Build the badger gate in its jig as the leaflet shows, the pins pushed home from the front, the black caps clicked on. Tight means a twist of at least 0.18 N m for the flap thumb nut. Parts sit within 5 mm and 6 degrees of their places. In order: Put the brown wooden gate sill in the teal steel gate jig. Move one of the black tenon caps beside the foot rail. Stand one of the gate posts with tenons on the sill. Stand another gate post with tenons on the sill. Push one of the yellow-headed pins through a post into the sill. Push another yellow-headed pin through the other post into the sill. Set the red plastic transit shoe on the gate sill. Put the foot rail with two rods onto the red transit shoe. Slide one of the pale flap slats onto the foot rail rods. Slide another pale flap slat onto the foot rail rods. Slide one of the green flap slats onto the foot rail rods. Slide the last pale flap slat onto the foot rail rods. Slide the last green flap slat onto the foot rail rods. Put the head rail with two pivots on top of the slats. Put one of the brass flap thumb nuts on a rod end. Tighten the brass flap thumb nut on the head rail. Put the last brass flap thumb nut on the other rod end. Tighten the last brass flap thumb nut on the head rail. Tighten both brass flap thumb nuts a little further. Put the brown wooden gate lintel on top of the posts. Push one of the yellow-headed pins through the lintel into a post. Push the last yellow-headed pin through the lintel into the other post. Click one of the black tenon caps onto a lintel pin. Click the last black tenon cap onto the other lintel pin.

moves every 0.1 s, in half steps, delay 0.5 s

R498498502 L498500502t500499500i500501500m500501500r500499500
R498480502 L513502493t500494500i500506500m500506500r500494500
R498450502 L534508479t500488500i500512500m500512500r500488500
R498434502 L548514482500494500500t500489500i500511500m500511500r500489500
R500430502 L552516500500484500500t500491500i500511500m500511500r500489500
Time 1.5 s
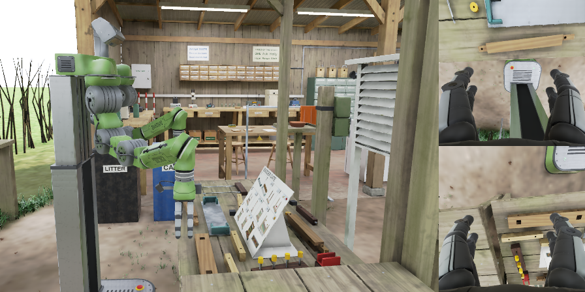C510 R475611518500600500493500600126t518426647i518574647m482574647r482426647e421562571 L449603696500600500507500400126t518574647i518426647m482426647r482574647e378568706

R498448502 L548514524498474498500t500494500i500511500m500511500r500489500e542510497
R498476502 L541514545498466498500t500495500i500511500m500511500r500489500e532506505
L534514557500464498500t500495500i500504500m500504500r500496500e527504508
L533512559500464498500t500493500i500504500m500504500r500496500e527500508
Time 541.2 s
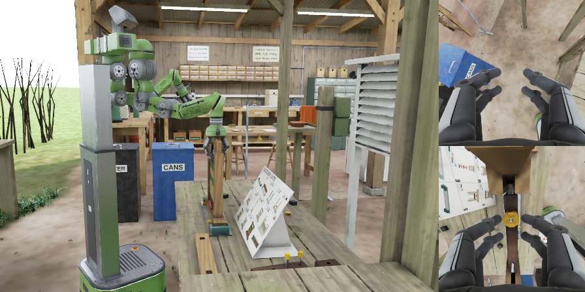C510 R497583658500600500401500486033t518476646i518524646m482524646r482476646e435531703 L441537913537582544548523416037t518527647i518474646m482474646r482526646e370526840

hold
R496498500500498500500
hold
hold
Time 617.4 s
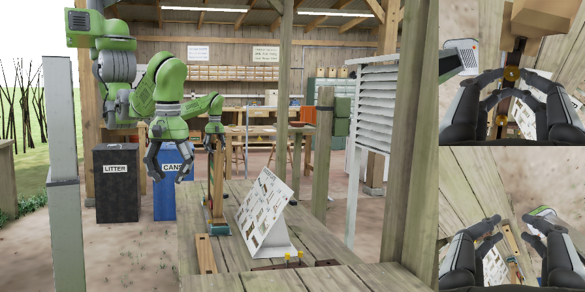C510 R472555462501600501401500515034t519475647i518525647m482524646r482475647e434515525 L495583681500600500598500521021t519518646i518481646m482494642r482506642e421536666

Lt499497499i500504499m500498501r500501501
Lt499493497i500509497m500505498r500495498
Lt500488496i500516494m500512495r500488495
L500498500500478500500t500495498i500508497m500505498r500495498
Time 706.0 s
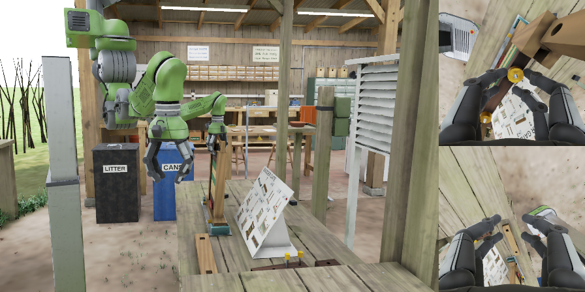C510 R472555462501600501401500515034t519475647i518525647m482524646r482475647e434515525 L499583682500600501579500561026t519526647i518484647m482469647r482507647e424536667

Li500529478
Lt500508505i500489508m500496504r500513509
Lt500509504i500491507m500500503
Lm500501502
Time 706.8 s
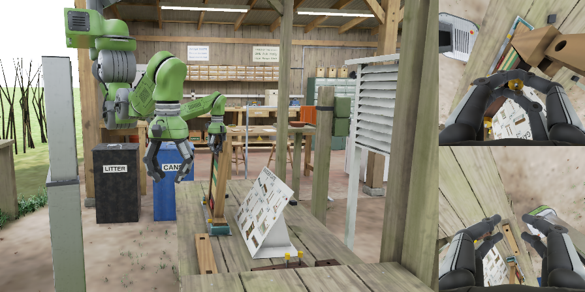C510 R472555462501600501401501515034t519475647i518525647m482524646r482475647e434515525 L498583683500600501579499561000t519512643i518505640m482483645r482492639e424536667

Lt499507499i500481499r500518499
L497500498t499505499i500496500m500494500r500504500
Lt500501500i500506500m500498500r500496501
Li500507500
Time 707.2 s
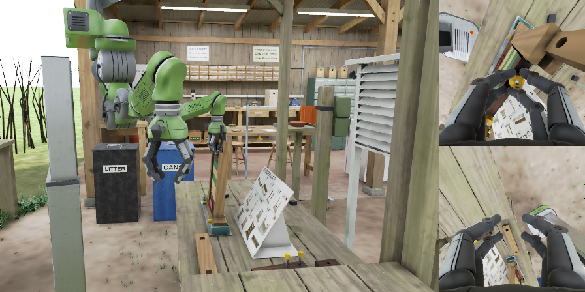C510 R472555462501600501401501515034t519475647i518525647m482524646r482475647e434515525 L498582683500600501579499561006t519519647i518497645m482484646r482501645e424536667

Li500506500
Li500506500
L498500503498494499500
L500500503498486499500
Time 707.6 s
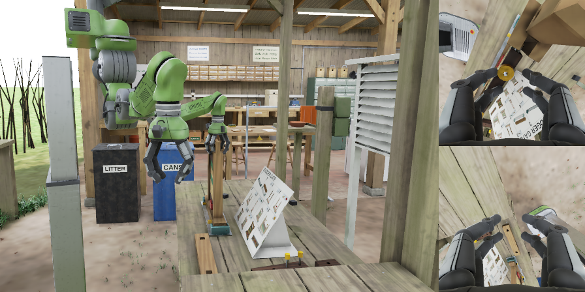C510 R472555461501600501401500515034t519475647i518525647m482524646r482475647e434515525 L499583682500600501579500561040t518525646i518469646m482476646r482529646e425536667

L500498503500486500500
L499498502500494500500
Li500504499
hold
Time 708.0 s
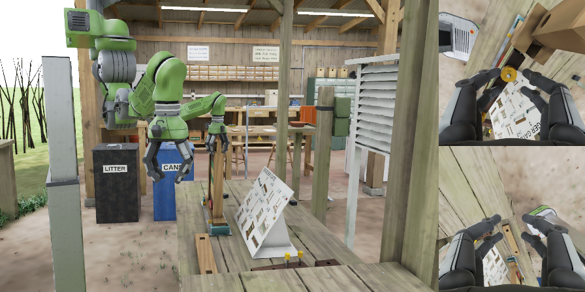C510 R472555462501600501401500515034t519475647i518525647m482524646r482475647e434515525 L499583682500600501579500561034t518525647i518474647m482475646r482525647e424536667

hold
L497498500
L497498498
L497498495i500503498
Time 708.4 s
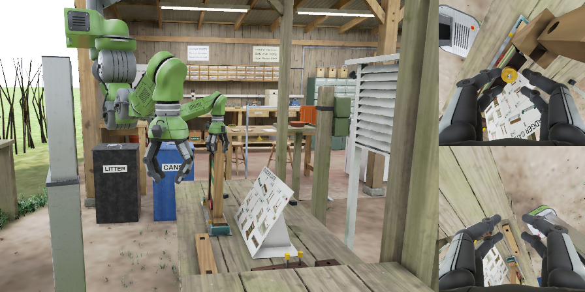C510 R472555462501600501401500515034t519475647i518525647m482524646r482475647e434515525 L499583682500600500574500567033t518525647i518475647m482475646r482525647e425536667

L496500492
Li500502499
Li500501500
hold
Li500500501
Lt500498500m500501500r500498500
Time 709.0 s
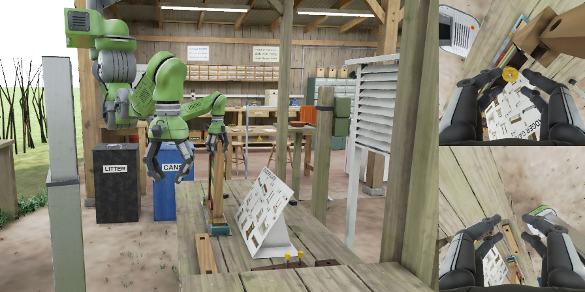C510 R472555462501600501401500515034t519475647i518525647m482524646r482475647e434515525 L499583682500600500574500567032t518525647i518477647m482475646r482525647e424536667

Lt500495500i500499500m500505500r500495500
Lt500495500r500495500
Lt500495500m500505500r500495500
Lt500495500m500505500r500495500
Lt500495500m500505500r500495500
Lt500495500m500505500r500495500
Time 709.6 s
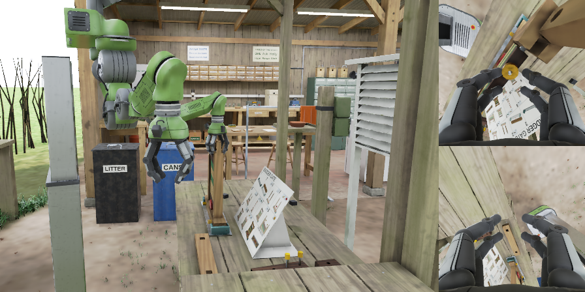C510 R472555462501600501401500515034t519475647i518525647m482524646r482475647e434515525 L499583681500600500574500567031t518524647i518477647m482476646r482524647e424536667

Lt500499500m500505500r500495500
Li500500501m500505500r500495500
L497498500t500501500m500505500r500495500
Lm500505500r500494500
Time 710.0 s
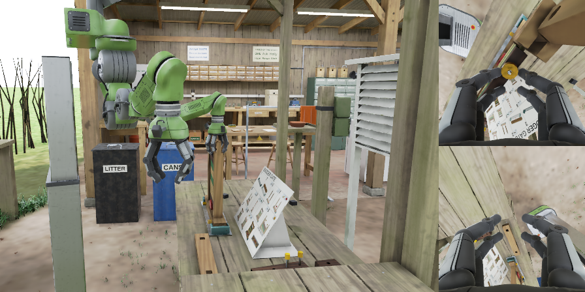C510 R472555462501600501401500515034t519475647i518525647m482524646r482475647e434515525 L499583681500600500574500567025t518517647i518476646m482482647r482517647e424536667

Lm500505500r500494500
Lm500505500r500495500
Lt500495498i500507498m500504498r500495498
Lt500482492i500526490m500522487r500477487
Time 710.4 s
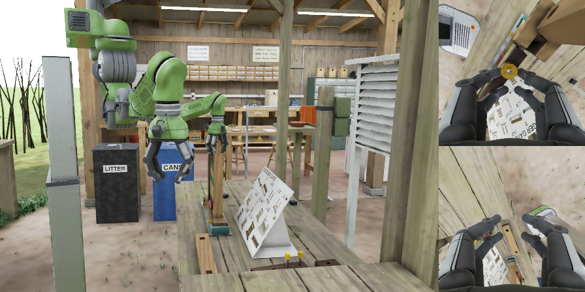C510 R472555462501600501401500515034t519475647i518525647m482524646r482475647e434515525 L499583681500600500574500567025t518516647i518475647m482488647r482512647e424536667

Lt500476488i500534484m500530480r500469479
Lt500480490i500530487m500526484r500473483
Lt500482491m500525485r500474484
Lt501479489i500534484m500529481r500470480
Lt501483492i500528488m500524486r500476485
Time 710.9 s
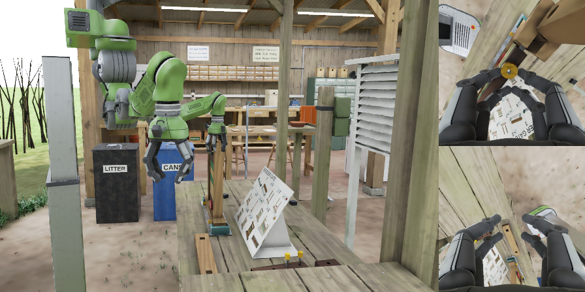C510 R472555462501600501401500515034t519475647i518525647m482524646r482475647e434515525 L499583681500600500574500567024t518516647i518476647m482493647r482506647e424536667

Lt501486494i500524491m500521489r500479488
Li500523491m500520489r500480488
Lt500494498i500510497m500509496r500491496
Lt500500499i500500501m500501500r500499500
Lt500501500i500499500m500499500r500501500
Lt500501499i500499499m500499499r500501499
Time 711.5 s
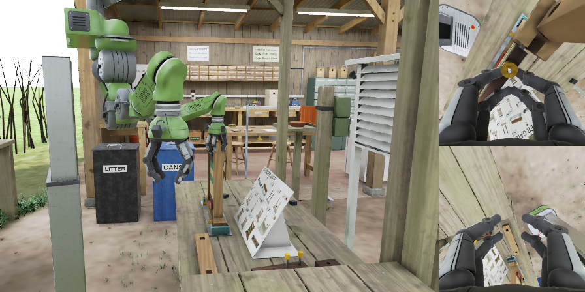C510 R472555462501600501401500515034t519475647i518525647m482524646r482475647e434515525 L499583681500600500574500567018t518513646i518479646m482494645r482504646e424536667

Lt500502499i500499499m500498499r500502499
Lt500504500i500497500m500496500r500504500
Lt500510501i500491500m500485501r500515501
Lt500508501i500491500r500516501
Li500495500m500489501
Li500501500
L497498500500502500500i500504500
L496498502500504500500i500505500r500501500
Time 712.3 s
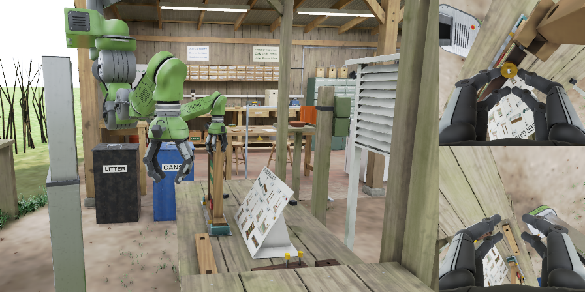C510 R472555462501600501401500515034t519475647i518525647m482524646r482475647e434515525 L499583681500600500574500567026t518517645i518475646m482491645r482508646e424536667

Li500505500m500499500
Li500505500
hold
hold
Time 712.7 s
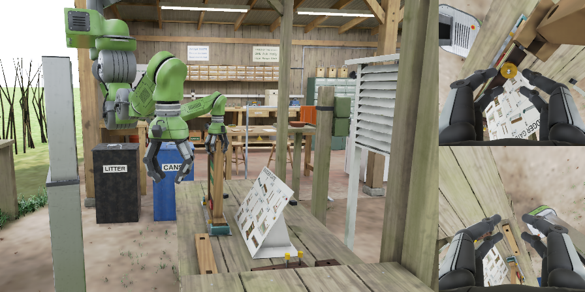C510 R472555462501600501401500515034t519475647i518525647m482524646r482475647e434515525 L499583681500600500574500567041t518524646i518468647m482477647r482523647e424536667

hold
L494500501
L492500501
L490498500
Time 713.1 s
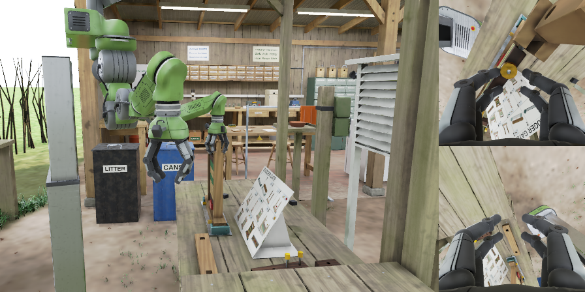C510 R472555462501600501401500515034t519475647i518525647m482524646r482475647e434515525 L499583681500600500575500566035t518525646i518473647m482476647r482524647e424536667

L490498500
hold
hold
hold
Lt500495500i500505500m500505500r500494500
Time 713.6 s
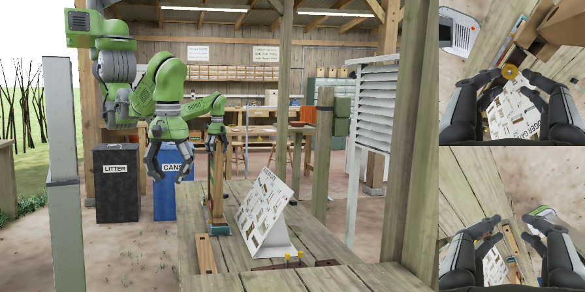C510 R472555462501600501401500515034t519475647i518525647m482524646r482475647e434515525 L498583681500600500575500566033t518525646i518475647m482476647r482524647e424537667

hold
Lt500495500i500505500m500505500r500494500
Lt500495500i500505500m500505500r500494500
Lt501500500i500500499m500505500r500494500
Lm500505500r500494500
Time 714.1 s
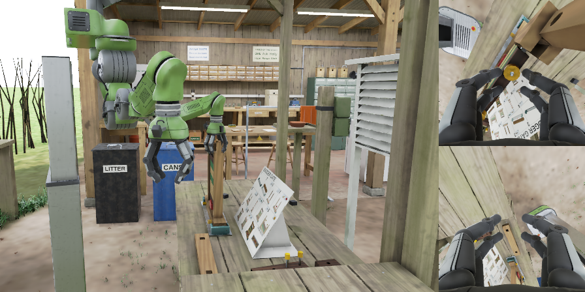C510 R472555462501600501401500515034t519475647i518525647m482524646r482475647e434515525 L497583681500600500575500566033t518524646i518475647m482476647r482524647e423537666

Lm500505500r500494500
Lm500505500r500494500
Li500499501m500505500r500494500
Lm500505500r500494500
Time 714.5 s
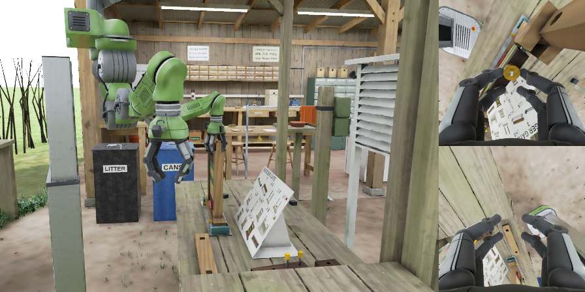C510 R472555462501600501401500515034t519475647i518525647m482524646r482475647e434515525 L497583681500600500575500566024t518520647i518479647m482482647r482516647e423537666

Lm500505500
Lm500505500
Lt499493498i500511497m500510496r500489495
Lt499479491i500530486m500527483r500471481
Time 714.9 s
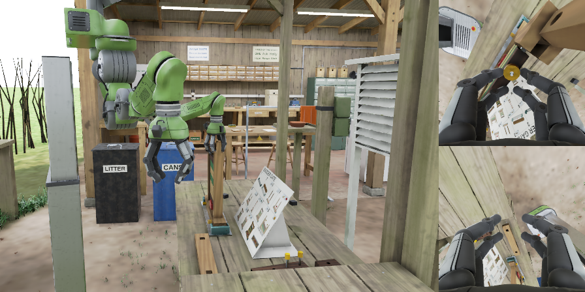C510 R472555462501600501401500515034t519475647i518525647m482524646r482475647e434515525 L497583681500600500575500566026t519521647i518478646m482488647r482509647e423537666

Lt500468483i500544474m500540468r500458466
Lt500466481i500546470m500543464r500456462
Lt500467481
hold
L496496502500502500500
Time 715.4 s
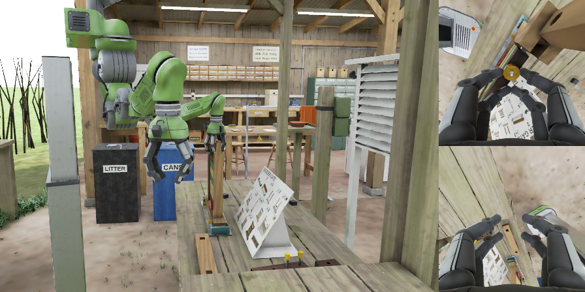C510 R472555462501600501401500515034t519475647i518525647m482524646r482475647e434515525 L497583681500600500575500566025t519520646i518479647m482493647r482505647e423537666

hold
hold
hold
L496496499500508500500
L496496499500518500500
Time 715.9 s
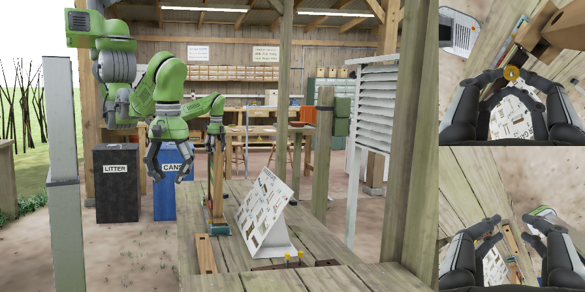C510 R472555462501600501401500515034t519475647i518525647m482524646r482475647e434515525 L497583681500600500575500566020t519517646i518481646m482495645r482503646e423537667

L493496499500526500500
L493496499500530500500
L493498499500526500500
L493498499500520500500
L494496501500514500500
hold
